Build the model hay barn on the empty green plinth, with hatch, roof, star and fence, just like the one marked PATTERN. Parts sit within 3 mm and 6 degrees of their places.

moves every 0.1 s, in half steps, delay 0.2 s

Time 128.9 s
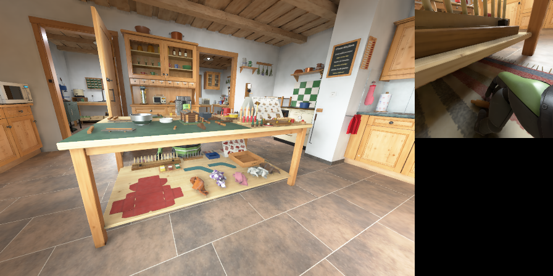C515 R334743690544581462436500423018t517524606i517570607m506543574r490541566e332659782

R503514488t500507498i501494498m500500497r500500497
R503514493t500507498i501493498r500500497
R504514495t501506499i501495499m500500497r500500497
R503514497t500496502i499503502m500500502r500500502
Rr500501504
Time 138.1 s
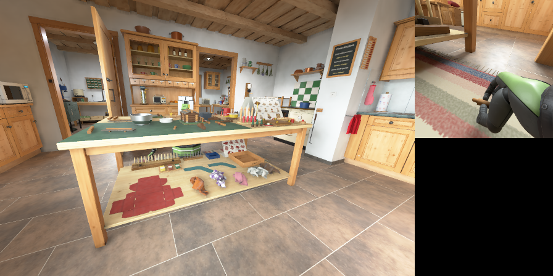C515 R288734738524590464414502449003t518533606i519558608m507544567r490542560e307644823

R469434447494514504500
R472428441494514504500
R478428442491516505500
R484436447492514503500
R490448454492510503500
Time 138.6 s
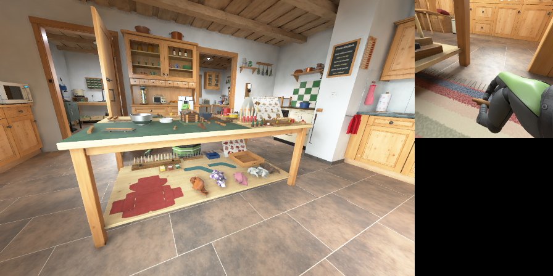C515 R281717727516589456409497459003t518533606i519558608m507544567r490542560e300635818

R494464464495506502500
R497476472497504501500
hold
R498498484
R499504487500500500500
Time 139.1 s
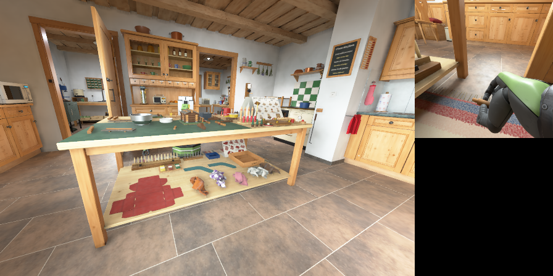C515 R280705720511586451406493467003t518533606i519558608m507544567r490542560e296626812

hold
hold
R498500490
R498494490e494478493
R499486488e496474494
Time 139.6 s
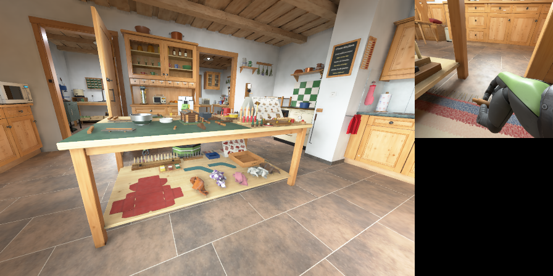C515 R280705720511586450406493467003t518533606i519558608m507544567r490542560e296626812

R499480488e498468495
R499474488e496462494
R499468488e496454494
R499460488e494446493
R497454488e493438492
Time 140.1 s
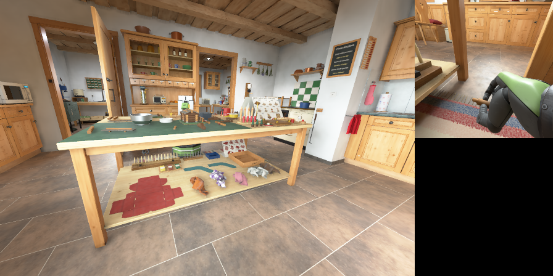C515 R280699720511586450406493467003t518533606i519558608m507544567r490542560e296621812

R498450486e492430490
R499452487e490430489
R499458488e493440490
R499460488e496444494
R498458486e496444494
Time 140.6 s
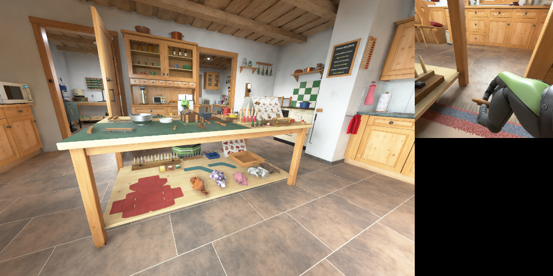C515 R280685720511586450406493467003t518533606i519558608m507544567r490542560e294605811

R498458484e496444494
R499460487e494444493
R499462487e498450495
R498460484e498450495
R498460484e496446494
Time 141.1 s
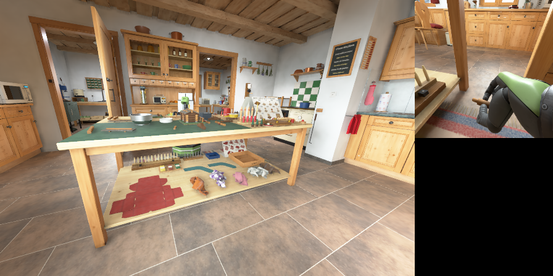C515 R280673720511586450406493467003t518533606i519558608m507544567r490542560e294593811

R498462484e496446494
R500464485e496450494
R500464485e496450494
R498462484e496448494
R498460484e494444493
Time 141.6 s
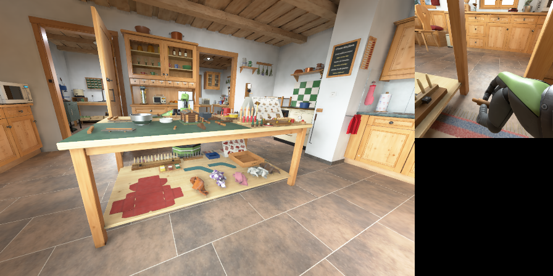C515 R280662720511586450406493467003t518533606i519558608m507544567r490542560e294582811

R498460484e494444493
R498462484e496448494
R498464484e498452495
R499460482e496446494
R499460482e496446494
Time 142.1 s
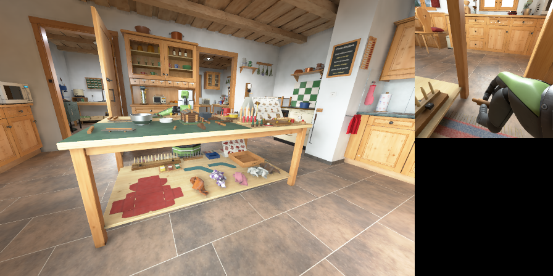C515 R280652721511586450406493467003t518533606i519558608m507544567r490542560e294572811

R499462482e498448495
R498462484e496446494
R499458482e494442493
R499460482e498448495
R499458482e496444494
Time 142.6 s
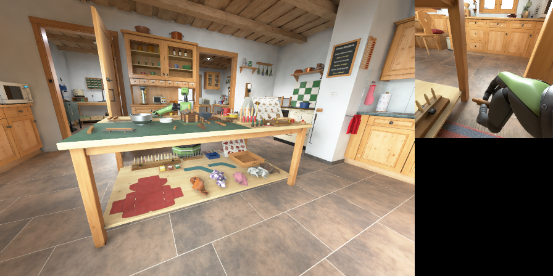C515 R280639721511586450406493467003t518533606i519558608m507544567r490542560e294559811

R497460481e496444494
R497460481e494444493
R499462482e496448494
R499460482e496444494
R499460482e496446494
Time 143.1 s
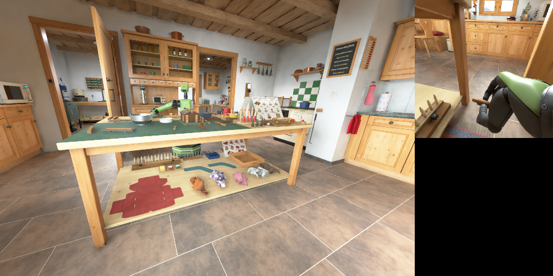C515 R280629721511586450406493467003t518533606i519558608m507544567r490542560e295550811

R498458479e496442494
R498460479e496444494
R498462479e496446494
R497462481e496446494
R498462479e497448497
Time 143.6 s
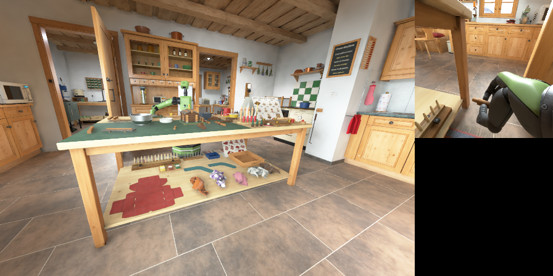C515 R280617721511586450406493467003t518533606i519558608m507544567r490542560e295538811

R498466479e501456498
R498472479e502466501
R498478479e499466497
R498484479e495470496
R498492479
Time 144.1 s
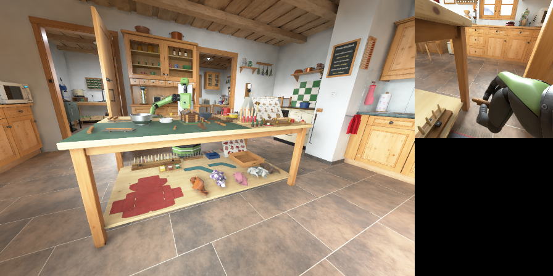C515 R280607721511586450406492467003t518533606i519558608m507544567r490542560e296529812

hold
hold
hold
R497500481
R497498481
R498490479e496474494
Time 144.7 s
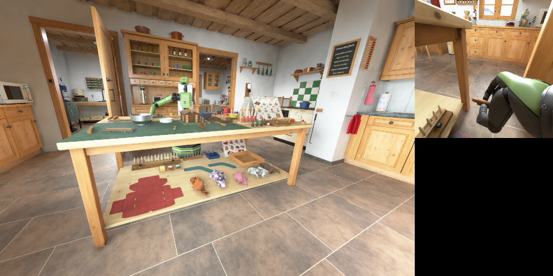C515 R280605721511586450406493467003t518533606i519558608m507544567r490542560e296526812

R498482479e497468497
R498474479e497460497
R497468481e494450493
R496458479e491438491
R496450479e488426488
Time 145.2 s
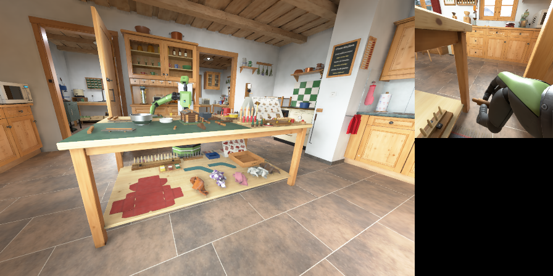C515 R280600721511586450406492467003t518533606i519558608m507544567r490542560e296520812

R498448479e487420485
R498454479e490430489
R498462479e494442493
R499464478e496448494
R499462478e494444493
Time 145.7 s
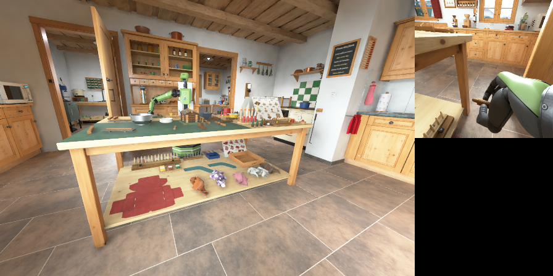C515 R280587721511586450406492467003t518533606i519558608m507544567r490542560e295506811

R499462478e496448494
R497462477e498446495
R497460477e496444494
R497458477e494440493
R500458476e494440493
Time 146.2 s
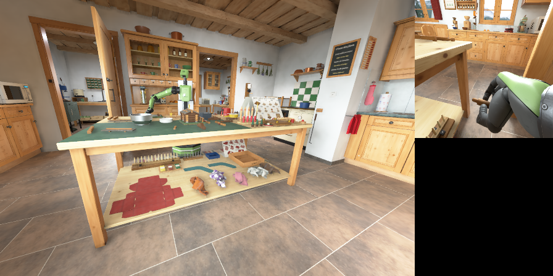C515 R280577721511586450406492467003t518533606i519558608m507544567r490542560e295497811

R500462476e496444494
R498464475e496448494
R498462475e494442493
R498462475e494442493
R498464475e496446494
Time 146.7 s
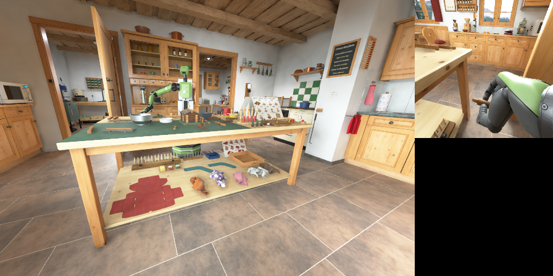C515 R280564721511586450406492467003t518533606i519558608m507544567r490542560e295483811

R498464475e496446494
R498464475e496448494
R498464475e496448494
R498464475e496448494
R498462475e494442493
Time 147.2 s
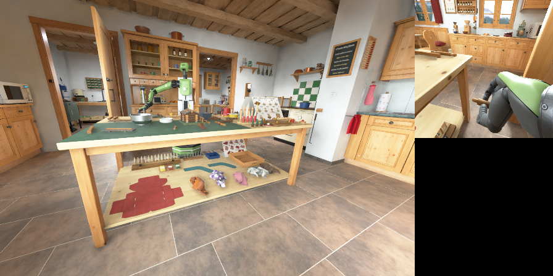C515 R280553722511586450406492467003t518533606i519558608m507544567r490542560e295472811

R498462475e496444494
R499460473e496444494
R499460473e494442493
R499462473e494444493
R499464473e496446494
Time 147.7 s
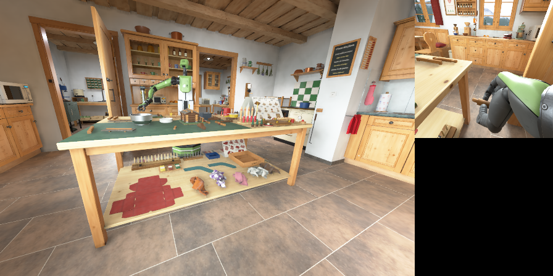C515 R280541722511586450406492467003t518533606i519558608m507544567r490542560e295461811

R499468473e499454497
R498474475e504464502
R497482472e501470498
R497492472e495474496
hold
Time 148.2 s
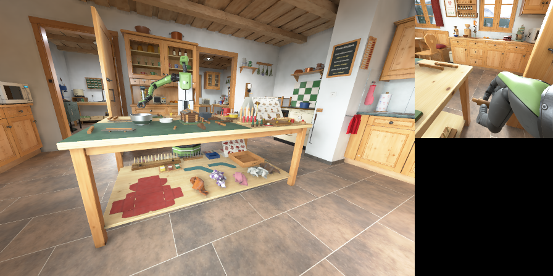C515 R280533722511586450406492467003t518533606i519558608m507544567r490542560e296454812

hold
hold
B500500501
B500500502
R496502474
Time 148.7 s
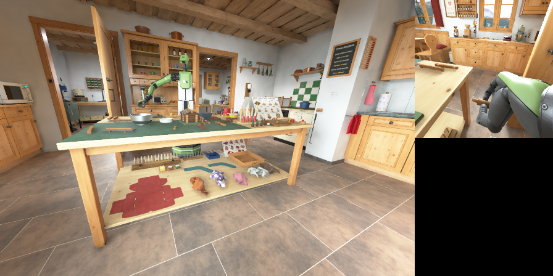C515 R280531722511586450406492467003t518533606i519558608m507544567r490542560e296453812

B499500505
B497500513
B493500525
R499502473 B489500537
B486499547
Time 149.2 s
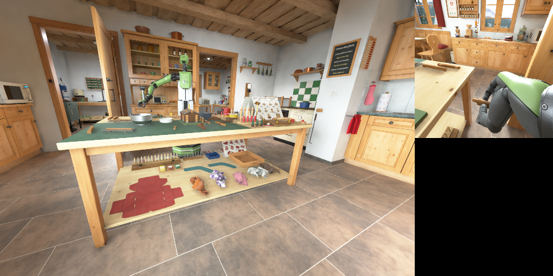C515 R284531719513586451407492463003t518533606i519558608m507544567r490542560e297453809

R501502474 B484499557
R502504472 B482499566
B480499574
B478499580
R503502473 B476499584
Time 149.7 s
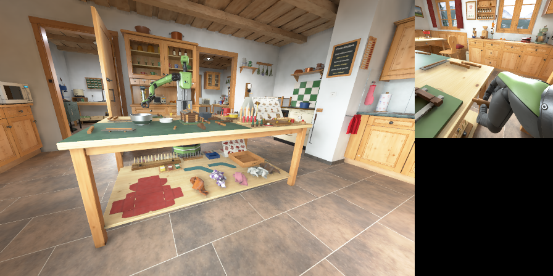C515 R304531705521586453415492448003t518533606i519558608m507544567r490542560e300453799

B476499585
R507502475 B475499588
B475499587
B475500583
B476500578
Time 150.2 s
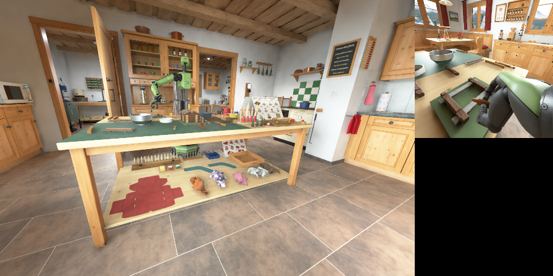C515 R342531691533586461434492426003t518533606i519558608m507544567r490542560e311454780

B478500573
B481500567
B483500558
R514504478 B486500546
B490501535
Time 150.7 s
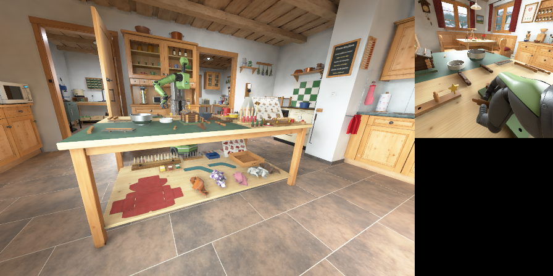C515 R377531688542586471454492411003t518533606i519558608m507544567r490542560e326454766

R513502480 B494501523
R514504478
R514504478
hold
hold
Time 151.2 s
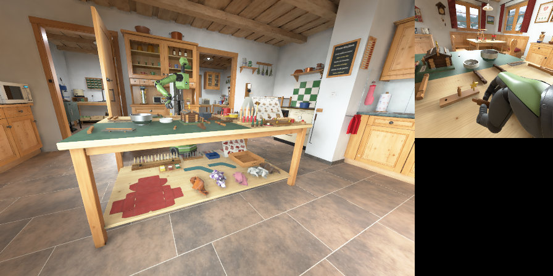C515 R390531689544586475463492408003t518533606i519558608m507544567r490542560e333453761

hold
hold
hold
hold
R516510474 B500500500
